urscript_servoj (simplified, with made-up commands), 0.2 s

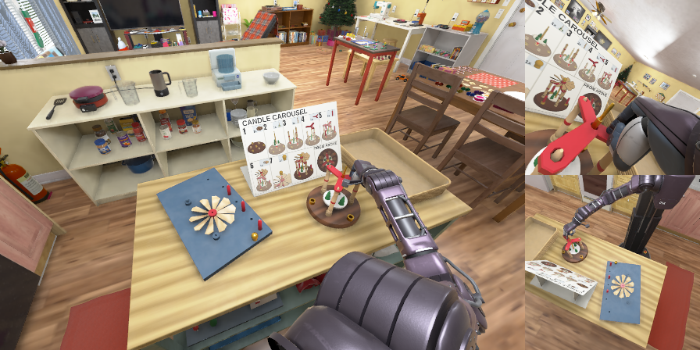R joints -29 38 52 95 28 -45 27, 280 -642 167, 28 -24 -93, 53 -77 36, 0, tips 17 37 68, 13 51 107, 5 37 63, -8 33 56, -19 33 50. Torso joints 824. Base. Head -43 44. Camera 105 -53 690, 52 -49 -69, -69 -73 0
servoj([-0.5085, 0.6569, 0.9117, 1.6660, 0.4837, -0.7922, 0.4776])
rq_move(255)
set_thumb([0.017, 0.037, 0.068])
set_index([0.013, 0.051, 0.107])
set_middle([0.005, 0.037, 0.063])
set_ring([-0.008, 0.033, 0.056])
set_little([-0.019, 0.033, 0.050])
set_torso([0.824])
set_base([0.000, 0.000, 0.0000])
set_head([-0.7560, 0.7694])

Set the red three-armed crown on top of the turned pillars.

servoj([-0.4957, 0.6611, 0.8839, 1.6226, 0.4896, -0.7871, 0.4715])
set_index([0.015, 0.036, 0.103])
set_little([-0.019, 0.032, 0.051])
set_torso([0.823])
set_base([0.000, 0.000, 0.0001])
